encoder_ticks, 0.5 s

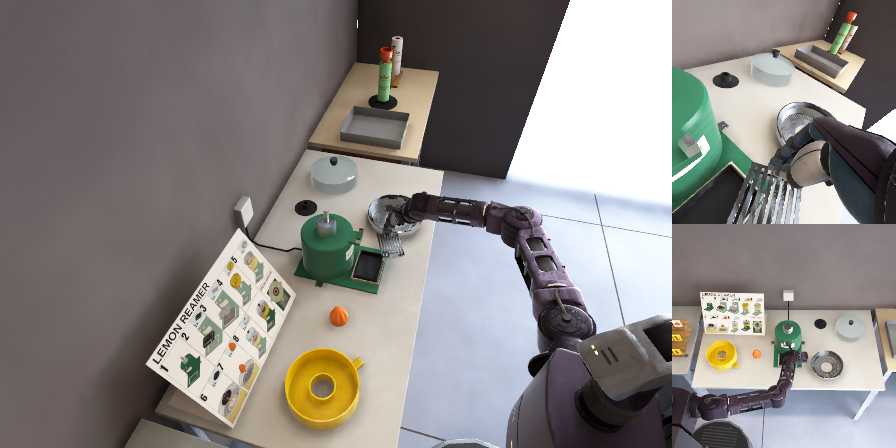R joints 72 78 -83 74 65 -52 86, 509 -550 871, 30 25 -92, 33 -93 -15, 0, tips 12 34 104, 20 42 105, 5 45 105, -8 36 47, -18 35 42. Torso joints 611. Base. Camera 328 345 1823, 26 -65 -72, -93 -36 -2
2870,2934,1102,2890,2784,1453,3027,0,12,34,104,20,42,105,5,45,105,-8,36,47,-18,35,42,611,0,0,2048

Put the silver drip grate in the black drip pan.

2860,2846,1103,2856,2691,1351,3279,0,24,75,73,13,21,92,3,24,90,-8,36,47,-18,34,43,611,0,0,2048
